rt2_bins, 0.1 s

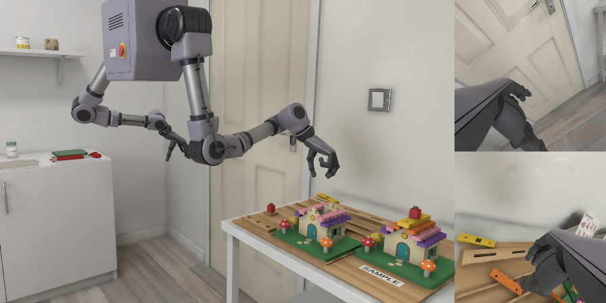R 467 -361 949, 0 1 -100, 73 -68 0, 30, tips 15 25 124, 22 69 125, 5 69 125, -11 40 66, -27 38 59. L 329 387 892, 0 1 -100, -100 0 0, 96, tips 15 12 123, 26 -105 124, 5 -106 125, -16 -106 122, -40 -102 103. Base. Camera -471 -1088 1237, 59 79 -18, 80 -60 1

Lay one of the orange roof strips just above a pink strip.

0 128 128 126 128 128 128 175 128 128 128 128 128 128 128 128 128 128 128 128 128 128 128 128 128 128 128 128 128 0 128 128 128 128 128 128 128 128 128 128 128 128 128 128 128 128 128 128
